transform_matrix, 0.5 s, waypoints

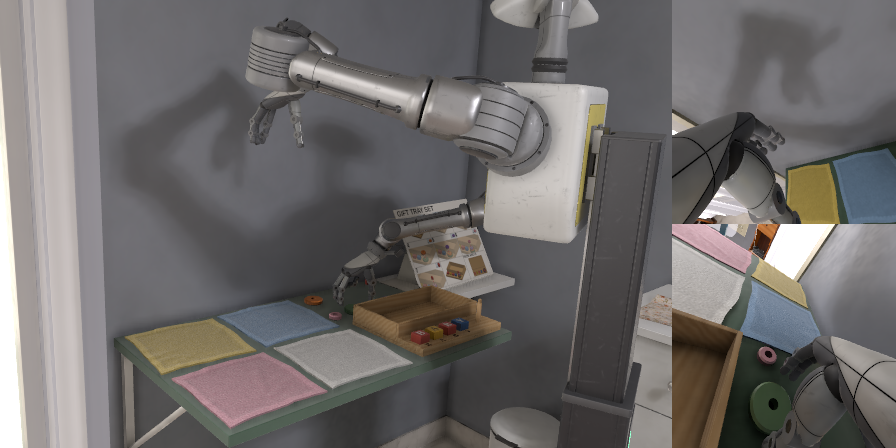R 611 -345 39, -1 0 -100, 71 71 -1, 81, tips 11 3 134, 26 99 136, 7 99 136, -11 44 71. L 675 -17 528, 0 0 -100, -100 0 0, 104, tips 9 10 133, 25 -112 135, 6 -113 135, -11 -113 131. Base. Camera -195 1266 669, 47 -86 -22, -87 -49 4
right matrix: -0.706 0.708 -0.008 0.611 0.708 0.706 0.000 -0.345 0.006 -0.006 -1.000 0.039; gripper: 0.081; thumb: 0.011 0.003 0.134; index: 0.026 0.099 0.136; middle: 0.007 0.099 0.136; ring: -0.011 0.044 0.071
left matrix: 0.000 -1.000 -0.002 0.675 -1.000 0.000 0.002 -0.017 -0.002 0.002 -1.000 0.528; gripper: 0.104; thumb: 0.009 0.010 0.133; index: 0.025 -0.112 0.135; middle: 0.006 -0.113 0.135; ring: -0.011 -0.113 0.131
base: 0.000 0.000 0.000

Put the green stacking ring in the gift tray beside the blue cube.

right matrix: -0.701 0.714 0.003 0.613 0.714 0.701 -0.001 -0.343 -0.003 0.002 -1.000 0.013; gripper: 0.080
left matrix: 0.000 -1.000 -0.001 0.675 -1.000 0.000 0.001 -0.017 -0.001 0.001 -1.000 0.528
